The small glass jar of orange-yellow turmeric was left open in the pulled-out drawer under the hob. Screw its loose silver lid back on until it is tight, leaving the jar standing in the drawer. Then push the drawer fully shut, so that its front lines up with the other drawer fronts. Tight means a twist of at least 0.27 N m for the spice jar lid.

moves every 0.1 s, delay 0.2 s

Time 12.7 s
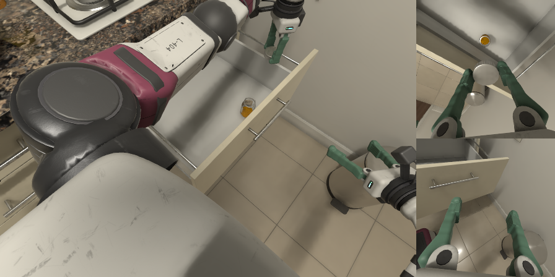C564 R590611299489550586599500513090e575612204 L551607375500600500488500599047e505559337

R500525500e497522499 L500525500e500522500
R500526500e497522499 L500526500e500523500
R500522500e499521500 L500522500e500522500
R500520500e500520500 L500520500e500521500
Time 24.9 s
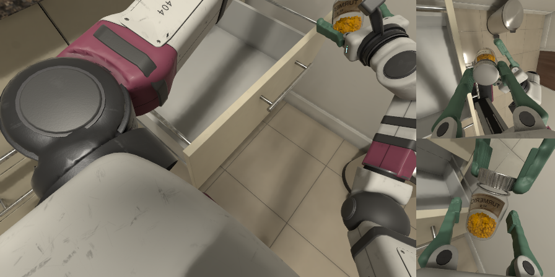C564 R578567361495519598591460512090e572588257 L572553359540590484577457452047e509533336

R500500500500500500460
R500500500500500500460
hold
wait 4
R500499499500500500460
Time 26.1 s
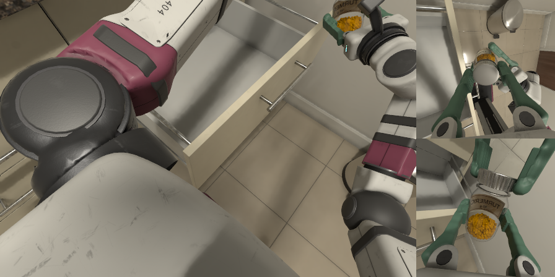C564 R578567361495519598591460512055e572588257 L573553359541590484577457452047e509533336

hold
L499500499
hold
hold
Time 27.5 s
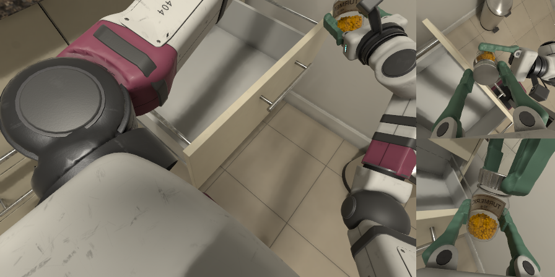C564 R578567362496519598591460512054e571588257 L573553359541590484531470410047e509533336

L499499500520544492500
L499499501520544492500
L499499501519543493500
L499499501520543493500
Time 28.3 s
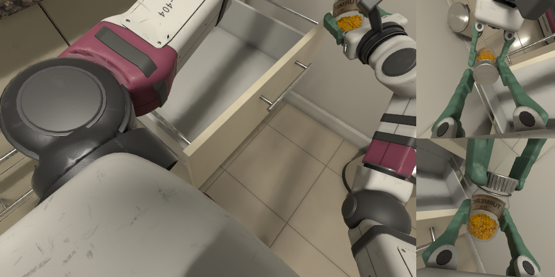C564 R578567362496519598591460512054e572588257 L573553359541590485419528448047e509534336

L499499501513527495500
L499499501513527495500
R500499498501499500500 L499498501512525495500
L499498501508517497500
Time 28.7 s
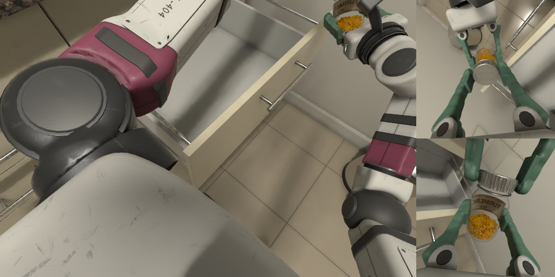C564 R578567362496519598591460511054e572588257 L573554359542590484409541493047e509535336

hold
R499500498
hold
hold
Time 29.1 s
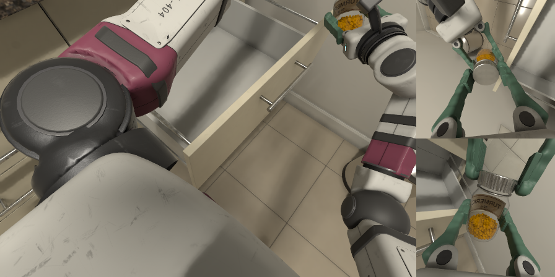C564 R578567362497519598591460510054e571588257 L573554359542589484412544518047e509534336

R500500500500500500500
hold
R500500499
hold
R500500500500500500500
hold
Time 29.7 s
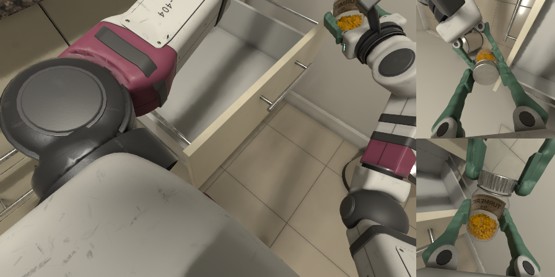C564 R578567362498518598591460510054e571588257 L572554359542589484412544519047e509534336

hold
hold
R500500499500500500536
hold
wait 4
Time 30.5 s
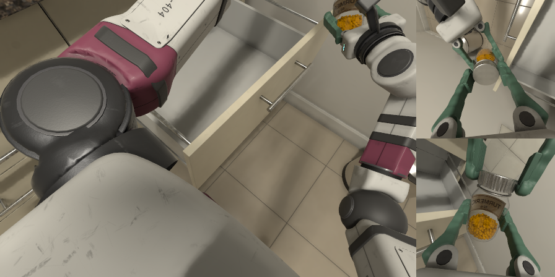C564 R578567362498518598591460509054e571588257 L572553359542590484412544520047e509534336

hold
hold
hold
hold
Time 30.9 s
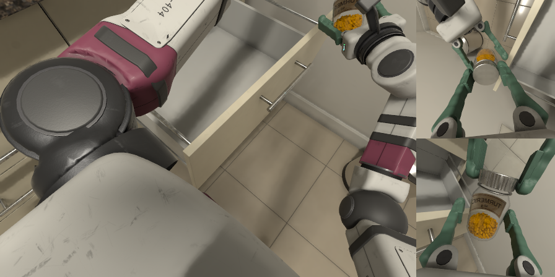C564 R578567362498518598591460509083e571588257 L572553359542590484413544520047e509534336

R500499498500499500500
R499498492500497500500
R500497483
R501495474500499501500
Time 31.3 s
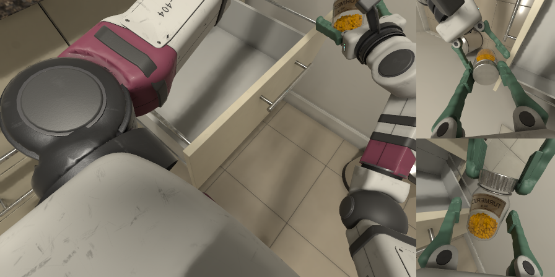C564 R578567362498518598591460510090e571588257 L572553359542590484413544520047e509534336

R502494467499500502500 L499499500
R504497461497501503500 L495498504501500501500
R507503459495502505500 L490496509503499502500
R511512459494502507500 L482495517505499503500
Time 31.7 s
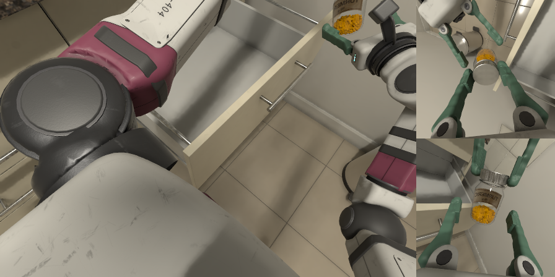C564 R579565351495519598591461512090e572593252 L572553359542590484413544520047e509534336

R513520460493503509500 L475497524506499505500
R515525461492503509500 L470503529506499507500
R516526462491504509500 L468510530506500509500
R517527462491504509500 L470521526505501510500
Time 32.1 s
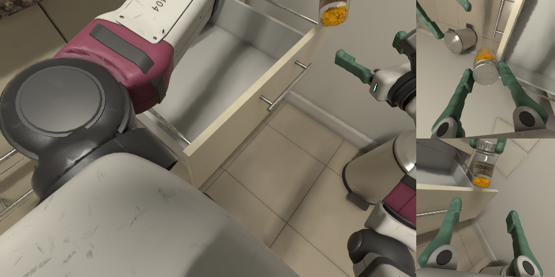C564 R583570334497526596595471511090e577600241 L565552367537592490410538522047e505531338

R517528463491504509500 L475531521505501510500
R517529463491504508500 L481541514503501509500
R516528463492504508500 L486546507501501508500
R515526464492505508500 L491549501501502507500
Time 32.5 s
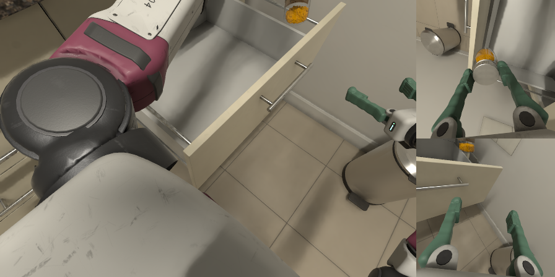C564 R591581317498538592599486508090e584603225 L552561378524597498406523525047e501533340

R513523467492504507500 L493549497501502506500
R510518475494503505500 L494550495500502506500
R507511484496502503500 L495550493500502506500
R503505493 L495550493500502505500
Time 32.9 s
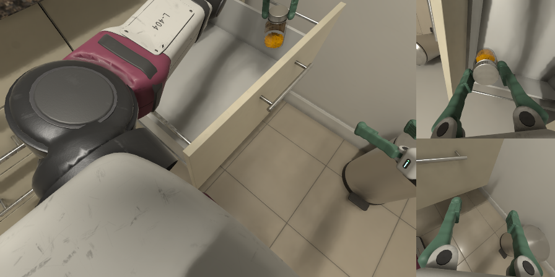C564 R597593301499549587600498503090e589604208 L547583379513599499405512527047e499549342

L496549494501502505500
L497546495501502504500
L498541496501501503500
L499533497501501502500
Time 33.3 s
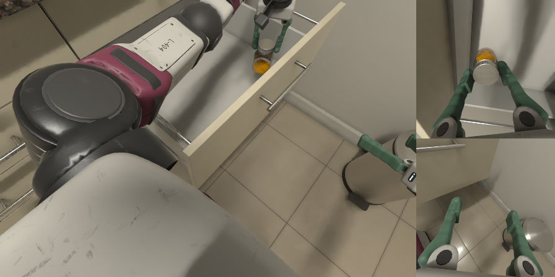C564 R599596297499552585600501501090e590603203 L545605377504600499405504531047e498563339

L500525498501501502500
L500516499
L500508500
hold
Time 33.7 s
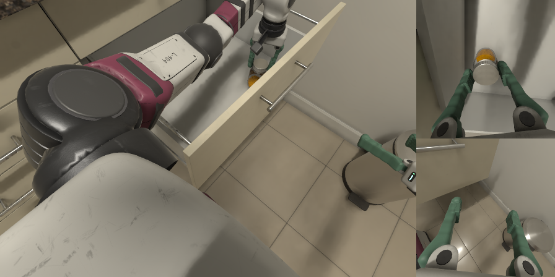C564 R599596297499552585600500501090e590603203 L545621375500600500405500532047e499570336

hold
hold
hold
hold
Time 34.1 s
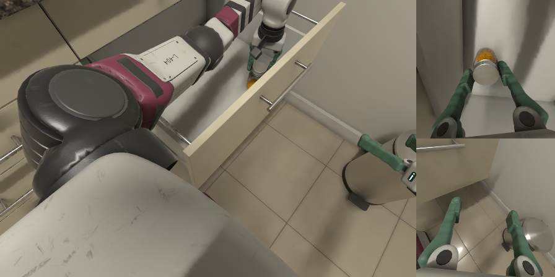C564 R599596297499552585600500501090e590603203 L545623375500600500405500532047e499570336

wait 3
L500501500
L500503499
L500505499
L500505500
L500505500
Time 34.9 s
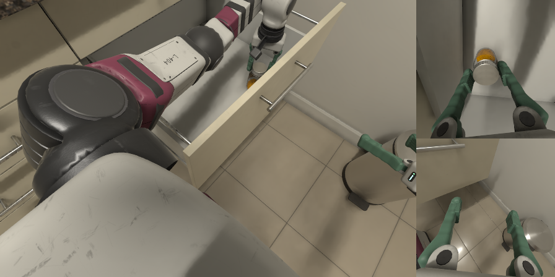C564 R599596297499552585600500501090e590603203 L545624375500600500405500532047e499571336

L500504499
L500505499
L500507500
L500500500
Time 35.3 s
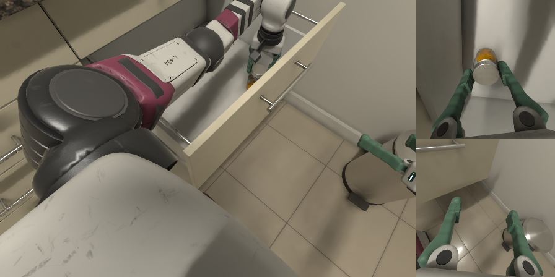C564 R599596297499552585600500501090e590603204 L545626375500600500405500532047e500571336

hold
L500500500500500500500
hold
hold
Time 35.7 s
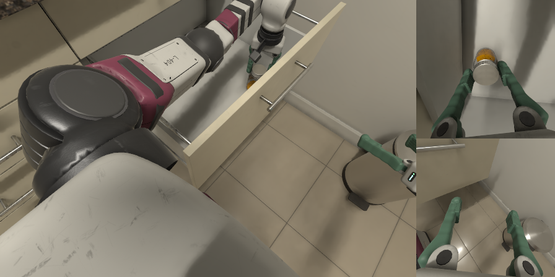C564 R599596297499552585600500501090e590603203 L545626375500600500405500532047e499571335

L500500500
L500500500500500500518
hold
hold
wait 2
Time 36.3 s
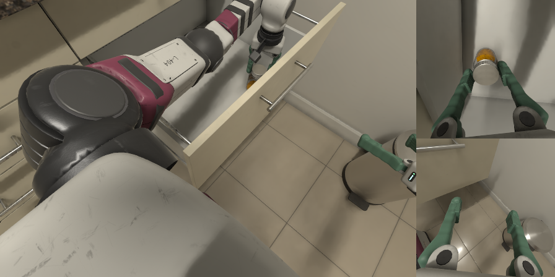C564 R599596297499552585600500501090e590603204 L545626375500600501405500532047e499571335

hold
hold
hold
hold
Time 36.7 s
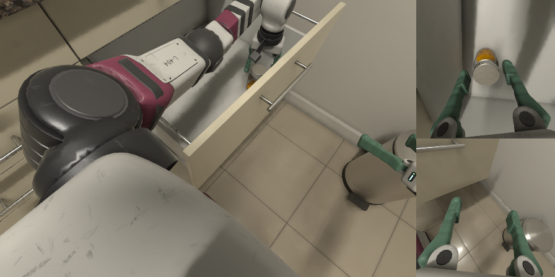C564 R599596297499552585600500501090e590603204 L545626375500600501405500532065e499571335

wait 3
R500498500 L500498500
R500494500e500494500 L500494500e500494500
R500488500e499488500 L500488500e500487500
R500483500e499482500 L499483500e500482500
R500479499e500479500 L499479499e500480500
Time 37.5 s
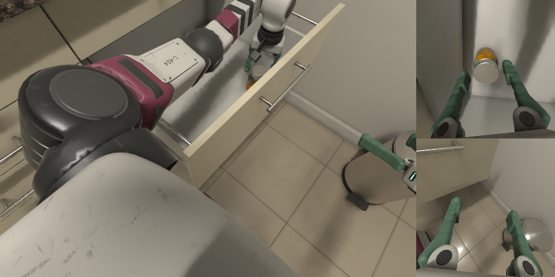C564 R599596297499552585600500501090e591604204 L545626375500600501405500532065e499572335

R500475500e503477501 L500475500e500478500
R500474500e504477502 L500474500e500478501
R499477500e502478501 L500477500e500479500
R499479500e500479500 L500480500e500479500
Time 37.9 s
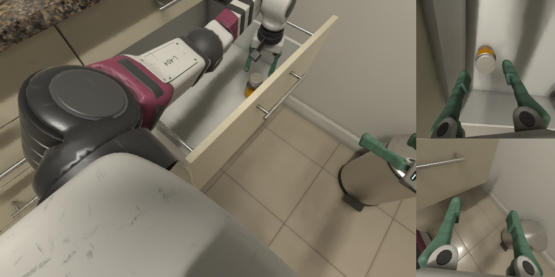C564 R599594297499552585600500501090e591604204 L545624375500600501405500532065e499572336

R500479500e500480500 L500480500e500479500
R500481500e499480499 L500480500e500480500
R500481500e499480500 L500480500e500480500
R500479500e500480500 L500479500e500480500
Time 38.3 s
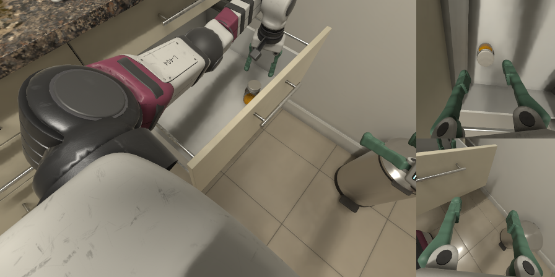C564 R599594297499552585600500501090e592603204 L545624375500600501405500532065e499572336

R500480500e500480500 L500480500e500480500
R500480500e500480500 L500480500e500480500
R500480500e500480500 L500480499e500480500
R500480500e500480500 L500480499e500480500
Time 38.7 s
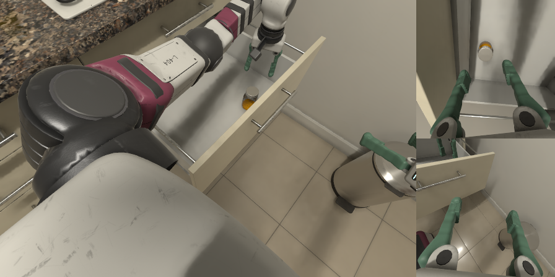C564 R599594297499552585600500501090e592603204 L545624375500600501405500532065e499572336

R500480500e500480500 L500480500e500479500
R500479500e500480500 L500480500e500479500
R500479500e500480500 L500480500e500479500
R500480500e500480499 L500480500e500479500
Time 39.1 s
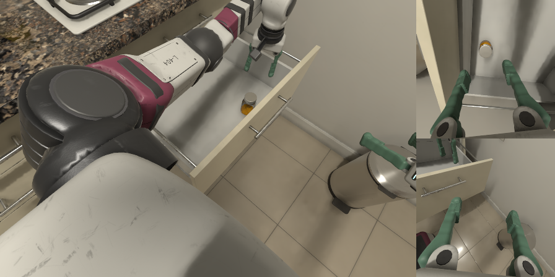C564 R599594297499552585600500501090e592603204 L545624375500600501405500532065e499572336

R500481499e499481499 L500481500e500480500
R499484499e497483499 L500484500e500481499
R499490500e495487499 L500490500e500485499
R500496500 L500495500
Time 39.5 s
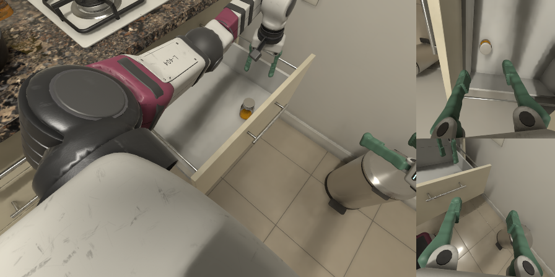C564 R599594297499552585600500501090e592602204 L545624375500600501405500532065e499571336

hold
L500500500
L500499500
hold
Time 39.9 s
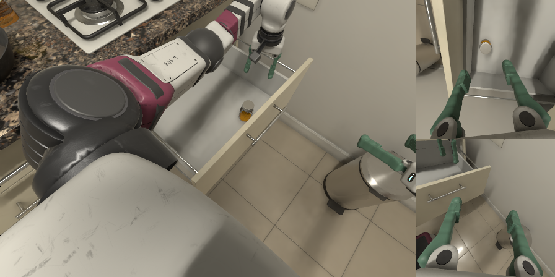C564 R599596297499552585600500501090e590603203 L545626375500600501405500532065e499571335

L499499499500500500460
R500499500 L501499496499498500460
L504499491498495500460
L510498482497490499500
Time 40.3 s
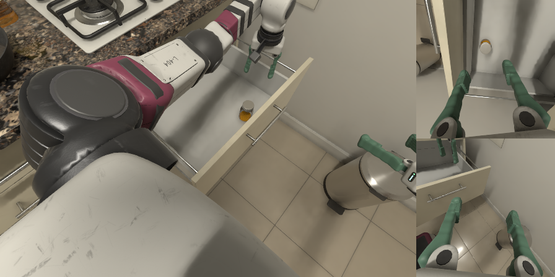C564 R599596297499552585600500501090e590603203 L545626375500600501405500532065e499572335

L514497474495486499500
L516497469494484499460
L517498467493483499460
L517499467493483499460
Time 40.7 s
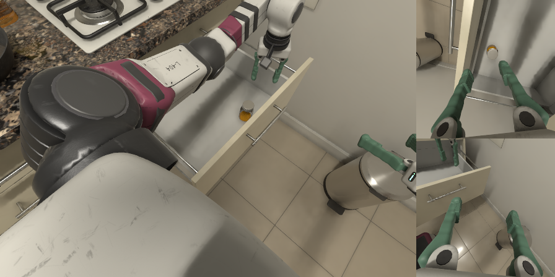C564 R599596297499552585600500501090e591603203 L550625366501600495401502516048e500574333

L516499467493483499465
L516503467493482498500
L515506468493482497500
L514511469494482497500
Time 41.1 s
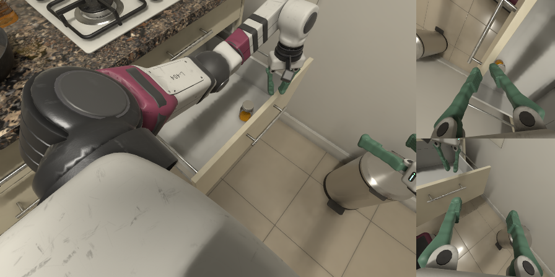C564 R599596297499552585600500501090e590603203 L557625351506599486401504489012e503579329

L513516470494483497500
L511520471494483497500
L509523473494482497500
L506527475495482496500
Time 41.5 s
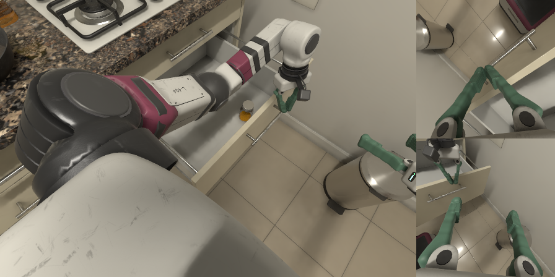C564 R599596297499552585600500501090e591603204 L563629340513597481406506465000e503588322

L503529478495483496500
L498528485495485496500
L493525492496487497500
L488517502499492498500
